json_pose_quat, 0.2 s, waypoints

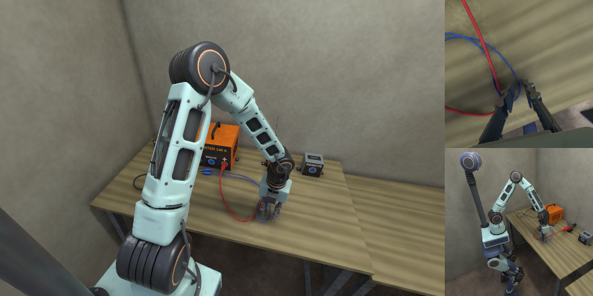R 409 -176 33, 6 -1 -100, -5 -100 0, 26. Base. Camera -96 -191 700, 74 31 -60, 38 -93 -1
{"arm": {"position": [0.409, -0.176, 0.033], "rotation": [0.002, 0.999, -0.026, 0.032], "gripper": 0.026}, "base": [0.000, 0.000, 0.000]}

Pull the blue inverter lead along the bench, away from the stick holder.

{"arm": {"position": [0.409, -0.176, 0.023]}}
